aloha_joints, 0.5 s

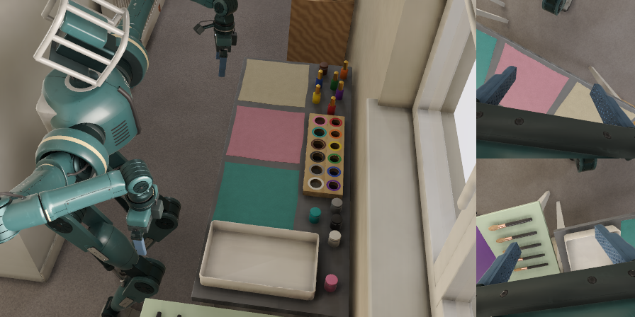R joints 19 117 0 128 -58 89 -146, 283 -355 256, 0 0 -100, 0 100 0, 110. L joints -9 108 19 114 121 -89 43, 343 355 225, -7 -19 -98, -25 95 -17, 110. Torso joints 363. Base. Camera 618 -1094 1399, -10 66 -75, 99 15 0
[-0.162, 1.884, 0.337, 1.990, 2.120, -1.559, 0.743, 1.00, 0.337, 2.036, -0.007, 2.240, -1.008, 1.562, -2.556, 1.00, 0.363, 0.000, 0.000, 0.000]

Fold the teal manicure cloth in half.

[0.006, 1.574, 0.128, 1.988, 2.195, -1.626, 0.974, 1.00, 0.336, 2.037, -0.004, 2.239, -1.007, 1.563, -2.555, 1.00, 0.363, 0.000, 0.000, 0.000]
